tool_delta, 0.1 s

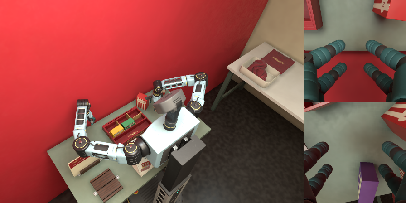R 145 1401 1084, 0 100 0, -39 0 92, 69, tips 19 -43 131, 19 43 131, -19 43 131, -19 -43 131. L -336 1371 863, 0 100 0, -77 0 -64, 26, tips 19 21 131, 19 -21 131, -19 -20 131, -19 21 131. Base. Camera 1548, 7 78 62, 100 -9 0

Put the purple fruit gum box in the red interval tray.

R431517499500499507501t500500500i500501500m500501500r500499500 L500500500i500500500m500499500r500501500 B500500500
